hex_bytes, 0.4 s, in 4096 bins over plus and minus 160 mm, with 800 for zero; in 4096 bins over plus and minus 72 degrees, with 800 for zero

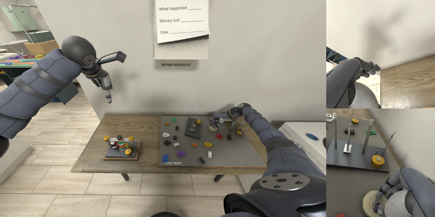R 368 610 521, -18 97 -19, -73 0 68, 0, tips 15 36 123, 16 57 125, 6 44 69, -10 40 61, -21 40 56. L -243 268 421, 0 100 0, 35 0 -94, 96, tips 15 12 123, 21 -106 124, 4 -106 125, -13 -107 122, -28 -104 102. Base. Camera 1510, 0 65 76, 100 0 0

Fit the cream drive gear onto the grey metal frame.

98792B5AF7AF7FF941FF77FE7D680A7F583080C8028107D580280C7EB7F88077E4800800800800800800000800800800800800800800800800800800800800800800800800800
